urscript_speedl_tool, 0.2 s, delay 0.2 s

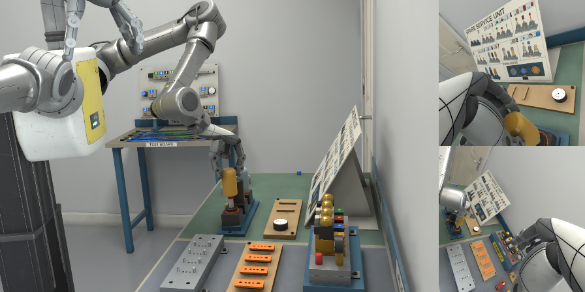R -216 13 855, 0 100 0, 93 0 36, 104, tips 9 -10 133, 25 112 135, 7 113 135, -11 113 131. L -4 366 1191, 2 100 -1, -86 1 -51, 33, tips 14 -25 134, 25 -74 136, 7 -74 135, -11 -47 60. Base. Camera 535, -2 24 97, 100 8 0

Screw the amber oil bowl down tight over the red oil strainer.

speedl(in_tool([0.000, 0.000, 0.000, 0.00, 0.00, 0.00]), a=5) # right
rq_move(0) # right
set_thumb([0.000, 0.000, 0.000]) # right
set_index([0.000, 0.000, 0.000]) # right
set_middle([0.000, 0.000, 0.000]) # right
set_ring([0.000, 0.000, 0.000]) # right
speedl(in_tool([-0.004, 0.002, 0.067, 0.00, 0.00, 0.00]), a=5) # left
rq_move(210) # left
set_thumb([-0.005, 0.000, 0.000]) # left
set_index([0.000, 0.000, 0.000]) # left
set_middle([0.000, 0.000, 0.000]) # left
set_ring([0.000, 0.000, 0.000]) # left
set_base([0.000, 0.000, 0.00])
